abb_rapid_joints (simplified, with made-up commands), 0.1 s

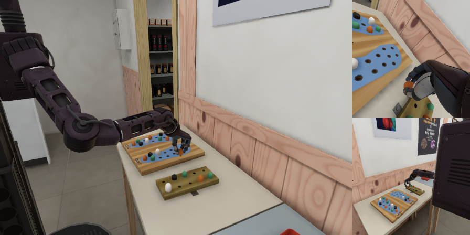R joints 16 47 -16 86 49 -55 -1, 513 -344 86, 0 0 -100, 99 14 0, 14, tips 13 25 104, 20 51 105, 4 53 105, -8 34 49, -18 33 44. Torso joints 787. Camera 100 -945 491, 52 79 -33, 83 -55 -2
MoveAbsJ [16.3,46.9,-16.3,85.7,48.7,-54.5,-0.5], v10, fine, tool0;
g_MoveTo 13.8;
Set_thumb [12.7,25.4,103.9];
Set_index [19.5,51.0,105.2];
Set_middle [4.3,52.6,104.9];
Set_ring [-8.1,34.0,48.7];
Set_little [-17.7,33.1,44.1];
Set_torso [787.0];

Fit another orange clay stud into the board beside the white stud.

MoveAbsJ [14.6,43.2,-17.5,93.6,38.7,-58.6,10.4], v400, fine, tool0;
g_MoveTo 0.0;
Set_thumb [14.3,41.5,98.5];
Set_index [18.1,42.2,102.2];
Set_middle [4.4,45.0,101.9];
Set_ring [-8.1,34.8,47.3];
Set_little [-17.7,34.0,43.5];
